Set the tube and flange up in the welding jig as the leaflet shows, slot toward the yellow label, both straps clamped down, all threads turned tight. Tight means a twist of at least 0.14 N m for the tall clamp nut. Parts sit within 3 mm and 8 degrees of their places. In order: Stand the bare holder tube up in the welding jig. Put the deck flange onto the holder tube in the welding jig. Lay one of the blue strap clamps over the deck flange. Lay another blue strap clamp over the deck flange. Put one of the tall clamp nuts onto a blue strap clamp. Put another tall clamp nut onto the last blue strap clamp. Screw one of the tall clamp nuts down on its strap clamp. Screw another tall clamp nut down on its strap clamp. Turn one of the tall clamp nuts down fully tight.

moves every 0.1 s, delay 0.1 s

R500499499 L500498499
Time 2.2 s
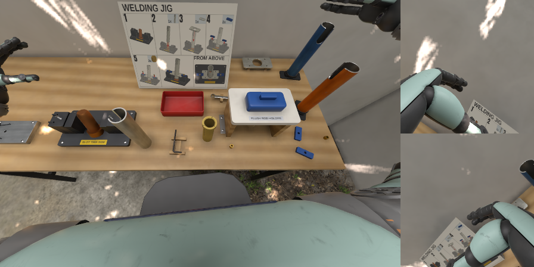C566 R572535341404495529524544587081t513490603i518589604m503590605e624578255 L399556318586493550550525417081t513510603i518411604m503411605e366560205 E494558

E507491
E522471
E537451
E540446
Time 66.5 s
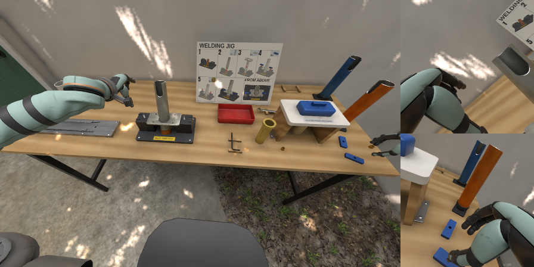C552 R656610311475594525552491585038t513514605i518565605m503565605e622591218 L433579358502589545501545411060t513510603i513413605m505464563e373556271 E505545

R511513492498502507500 L498498499
R505505496499501503500
hold
hold
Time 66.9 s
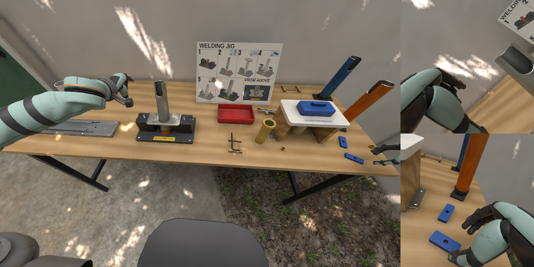C552 R662617308464590523554500584038t513514605i518565605m503565605e622591220 L433578358498588547500547412060t513510603i513413605m505464563e373556271 E505545

hold
hold
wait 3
Rt500496500i499505501m500494498
Rt500488501i498513501m500482488
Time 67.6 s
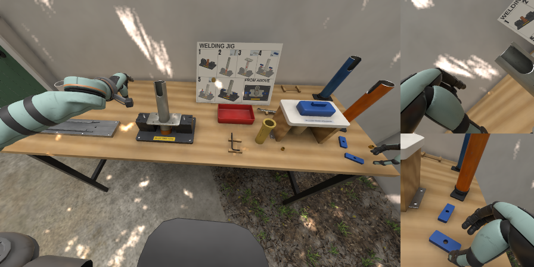C552 R662617308465591523554500584038t513514605i518565605m503565605e622591220 L433578358498588547500547412060t513510603i513413605m505464563e373556271 E505545

Rt500482500i496517500m501473471
Rt501481499i496516499m502479464
Rt500486498i497511498m501490471
Rt500492498i498507498m501498488
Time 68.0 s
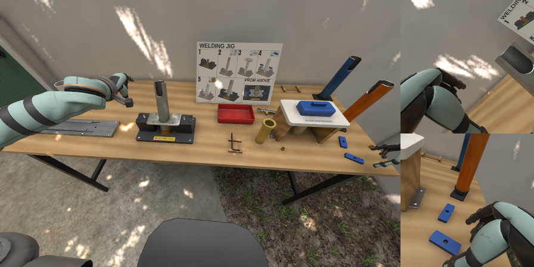C552 R662617308465591523554500584050t513498605i514582606m504539578e622591220 L433578358498588547500547412060t513510603i513413605m505464563e373556271 E505545

Rm500499495
Rm500500497
Ri500501500
hold
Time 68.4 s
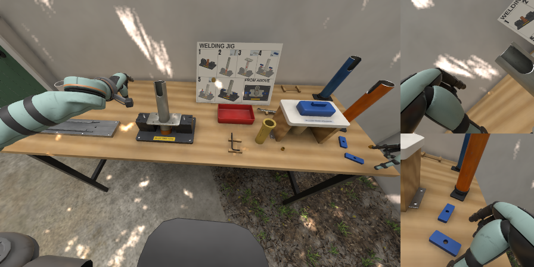C552 R662617308465591523554500584060t513490603i513589604m505536564e622591220 L433578358498588547500547412060t513510603i513413605m505464563e373556271 E505545

hold
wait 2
Rt500508501i500497501
Rt500514501i500491501
Rt500516501i500488501
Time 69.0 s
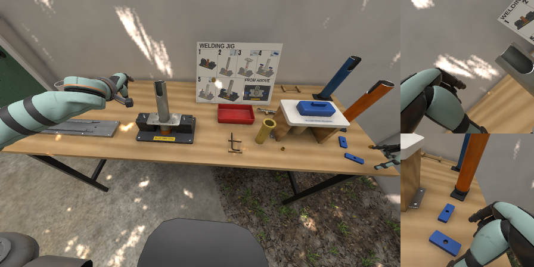C552 R662617308465591523554500584056t513494604i513587605m505537562e622591220 L433578358498588547500547412060t513510603i513413605m505464563e373556271 E505545

Rt500513500i500488500
Rt500512500i500489500
Rt500507500i500489500
Rt500505500i500495500
